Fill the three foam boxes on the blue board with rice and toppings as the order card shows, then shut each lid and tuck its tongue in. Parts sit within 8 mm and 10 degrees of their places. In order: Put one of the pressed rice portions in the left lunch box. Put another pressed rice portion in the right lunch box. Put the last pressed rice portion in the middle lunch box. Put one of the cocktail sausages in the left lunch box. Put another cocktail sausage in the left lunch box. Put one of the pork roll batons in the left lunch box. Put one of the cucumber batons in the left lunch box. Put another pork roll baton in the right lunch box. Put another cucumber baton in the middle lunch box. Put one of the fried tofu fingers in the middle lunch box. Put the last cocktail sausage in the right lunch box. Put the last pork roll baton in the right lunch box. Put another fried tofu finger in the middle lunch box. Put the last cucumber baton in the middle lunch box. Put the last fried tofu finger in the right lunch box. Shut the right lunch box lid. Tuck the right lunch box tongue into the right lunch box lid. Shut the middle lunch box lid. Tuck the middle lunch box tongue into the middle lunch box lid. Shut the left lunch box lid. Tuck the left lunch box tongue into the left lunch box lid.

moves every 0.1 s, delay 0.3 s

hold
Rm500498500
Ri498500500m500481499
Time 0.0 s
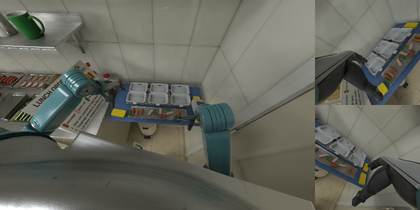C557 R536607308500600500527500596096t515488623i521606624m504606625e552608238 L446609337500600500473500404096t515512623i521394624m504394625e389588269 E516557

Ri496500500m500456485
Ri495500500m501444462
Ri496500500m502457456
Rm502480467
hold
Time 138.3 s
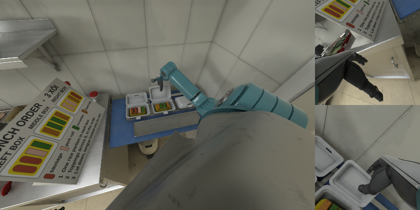C550 R502619398500600501477499597026t515519625i515575626m506543574e558593325 L412645231500600500574500433096t515512623i521394624m504394625e463600149 E452549

R510502457t500499500i500501500
R509508460t500493500i500507500
R509512464t500498500i500501500
R507513471t500493500i500506500
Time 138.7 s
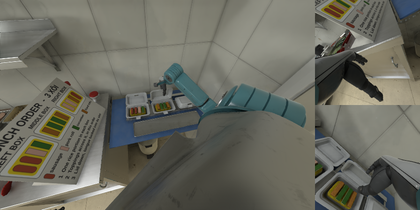C550 R507614380500600501477499597031t515515625i515578625m506543574e567595317 L412645231500600500574500433096t515512623i521394624m504394625e463600149 E452549

R505510480t500498500i500502500
R501499493t500493500i500507500
R498489506t500494500i500506500
R496489515
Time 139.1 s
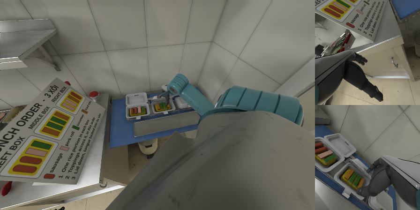C550 R510618365500600501477499597038t514510625i515583626m506543574e573598305 L412645231500600500574500433096t515512623i521394624m504394625e462600149 E452549

R496497518t501497500
R497510516e497497509
R498519511
R501525498502500500500
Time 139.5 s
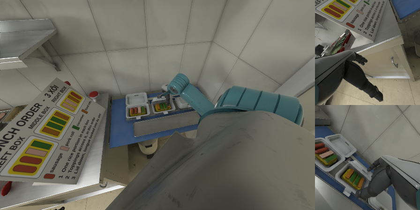C550 R510616366500600500477500597049t515503625i515591626m506543574e572598307 L412645231500600500574500433096t515512623i521394624m504394625e463600149 E452549

R503527485504500501500
R504525482507500502500
R503522486509500502500
R503518490510500502500
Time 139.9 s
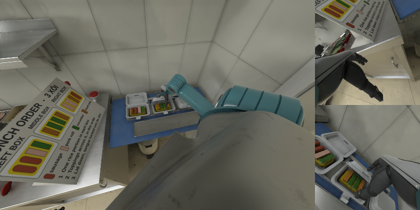C550 R509622370500600501477499597050t515502625i515591626m506543574e572598306 L412645231500600500574500433096t515512623i521394624m504394625e463600149 E452549

R502515492511500503500
R502512493511500503500
R501511494510500502500
R501509496510500502500
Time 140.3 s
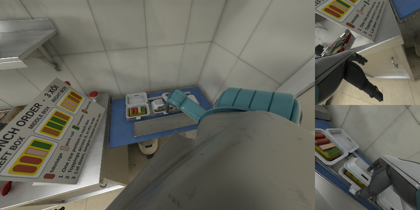C550 R510632364498599512477488597050t515502625i515591626m506543574e576600293 L412645231500600500574500433096t515512623i521394624m504394625e463600149 E452549

R501509497510500502500
R501508497509500502500
R500506498507500502500
R500505499505500501500
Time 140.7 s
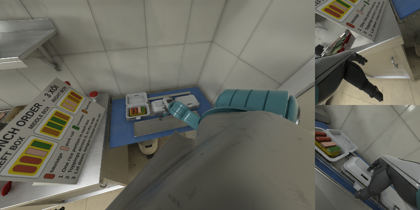C550 R511636363494596527478473594050t515502625i515591626m506543574e577601281 L412645231500600500574500433096t515512623i521394624m504394625e463600149 E452549

R500503499503500501500
R500502499
hold
hold
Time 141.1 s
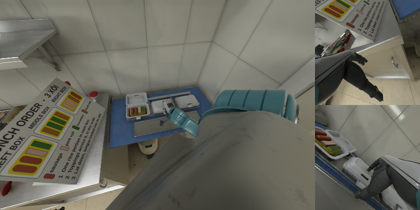C550 R511639362492593537479462590050t515502625i515591626m506543574e575602274 L412645231500600500574500433096t515512623i521394624m504394625e463600149 E452549

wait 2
R500499501501500500500t500501500i500499500
R500499503502500500500
R500499504t500506500i501494500m500500498
R499499504500500500500t500507500i500493500m500500497
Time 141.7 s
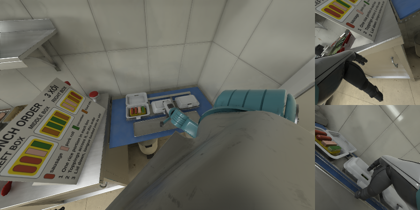C550 R511639362491592538479461590050t515502625i515591626m506543574e575602273 L412645231500600500574500433096t515512623i521394624m504394625e463600149 E452549

R499498504499500500500t500502500i500497500m500500501
R499497504498500499500t500504500i500496500m500500502
R499497504498500499500t500498500i500496500
R499498504497500499500i500494500
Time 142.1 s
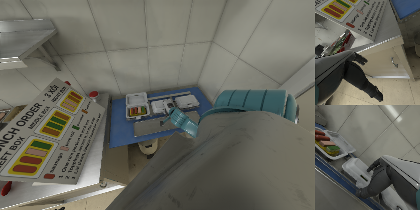C550 R511639363491592539479460589043t515507625i515586626m506543572e575602273 L412645231500600500574500433096t515512623i521394624m504394625e463600149 E452549

R499498503497500500500
R499497504496500499500i500495500
R499497504t500499500i500495500
R499497504498500500500t500499500i500495500
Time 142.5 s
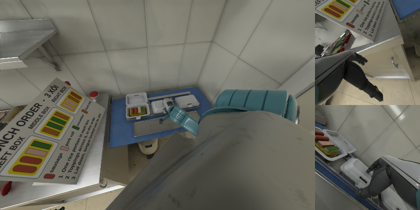C550 R510638365492593536478464591041t515506625i515581626m506543574e575602277 L412645231500600500574500433096t515512623i521394624m504394625e463600149 E452549

Rt500499500i500494500
R500499501t500504500i500496499m500500499
R500499501t501509500i501493499m500500497
Rt500513500i501491498
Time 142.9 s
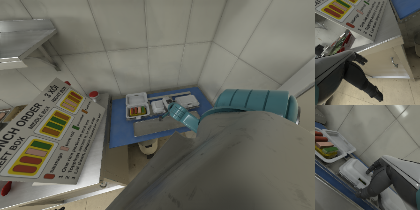C550 R510637366492594532478467592040t515504625i515575626m506543574e575602281 L412645231500600500574500433096t515512623i521394624m504394625e463600149 E452549

Rm500500497
Rt500510499i500492499m500500497
Rt500509498m500500497
Rt500508499i500497500m500500497
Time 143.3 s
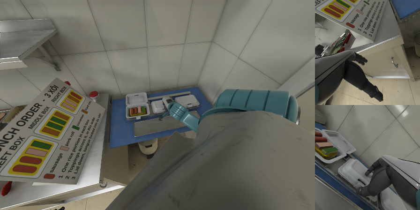C550 R510636367492594532478467592027t515513625i516567624m506543572e575602281 L412645231500600500574500433096t515512623i521394624m504394625e463600149 E452549

Ri500494499m500500497
Rt500502500i500503500m500500497
R500499499t500501500
R500494498t500498500i500509501m500500502
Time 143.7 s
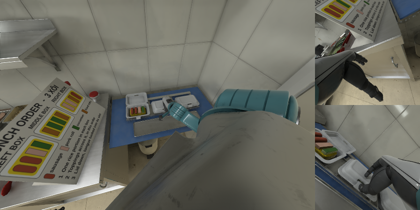C550 R510636367492594532478467592016t515522624i516562624m507543568e575602281 L412645231500600500574500433096t515512623i521394624m504394625e463600149 E452549

R499486498t500495500i499512501
R497480501t500493500i499512501m500499507e502498511
R488479508498500499500t500501501i500502501m500500507e493502523
R472486520495501499500t500507500i500494500m500500504e474508539
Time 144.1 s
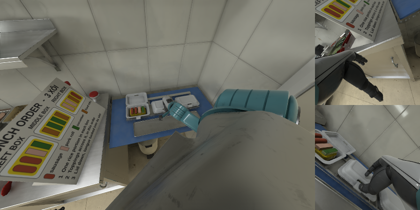C550 R510634366492594532478467592019t515522624i516567624m507543567e575602281 L412645231500600500574500433096t515512623i521394624m504394625e463600149 E452549

R458494530493501498500t500506500i500497500m500501502
R450499536491501498500t500503500i500499500
R448500537491501498500t500505499i500496499m500501500
R447500538491501499500t500499500i500501500m500500501
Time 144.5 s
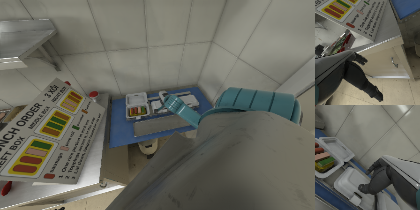C550 R502628371494596528479471593020t515522624i515571625m507543574e571603290 L412645231500600500574500433096t515512623i521394624m504394625e462600149 E452549

R447500538491501499500t500503500i500496500m499500500
R446501538491501499500t500499501i500501501
R448502536491501498500t500501500i500499500
R451503534492500498500t500499500
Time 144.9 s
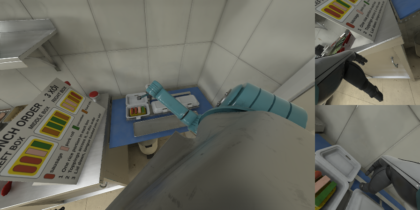C550 R481628386497599515480484597017t515525624i515570625m507543574e547605310 L412645231500600500574500433096t515512623i521394624m504394625e463600149 E452549

R459506528494500499500
R474513518497500500500
R488516508
R496511503500500501500
